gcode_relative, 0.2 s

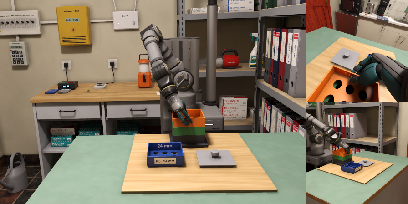R 463 0 114, -10 53 -84, 98 -7 -16, 3, tips 11 30 105, 18 44 105, 3 47 105. Base. Camera 1548 -87 467, -97 -4 -25, -4 100 -3

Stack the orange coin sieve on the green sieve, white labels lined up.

G91 G1 X0.8 Y-0.4 Z10.9 A-0.5 B0.0 C1.0 S20.4
M100 (thumb) 0.8 -9.4 0.1
M100 (index) 0.1 11.8 0.0
M100 (middle) 0.0 7.4 -0.1
